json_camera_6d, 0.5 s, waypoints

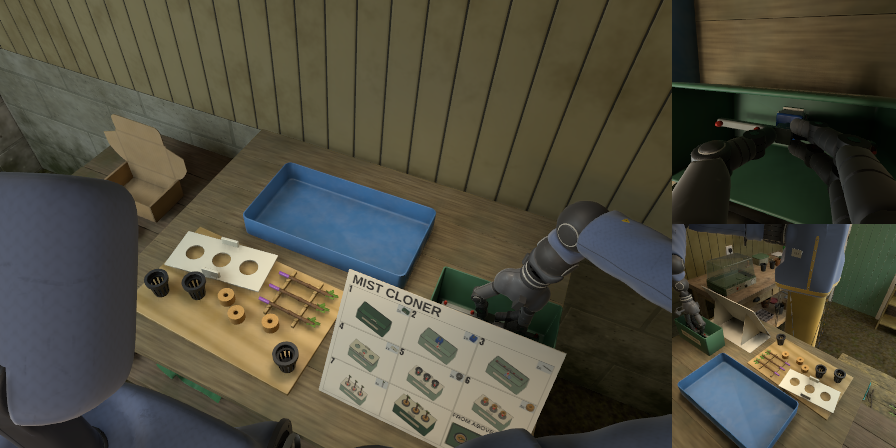R 354 209 1139, -21 58 79, 88 46 -10, 16, tips 0 -21 176, 15 17 177, -15 17 177. Base. Camera 1068, -1 -68 -74
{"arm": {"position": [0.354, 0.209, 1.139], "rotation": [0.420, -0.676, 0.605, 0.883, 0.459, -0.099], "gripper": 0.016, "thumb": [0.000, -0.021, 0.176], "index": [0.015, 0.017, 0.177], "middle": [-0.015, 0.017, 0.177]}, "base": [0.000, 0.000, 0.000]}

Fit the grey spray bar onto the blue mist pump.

{"arm": {"position": [0.353, 0.211, 1.141], "rotation": [0.419, -0.677, 0.605, 0.884, 0.456, -0.103], "gripper": 0.026, "thumb": [0.000, -0.025, 0.175], "index": [0.015, 0.023, 0.177], "middle": [-0.015, 0.023, 0.177]}, "base": [0.000, 0.000, 0.000]}
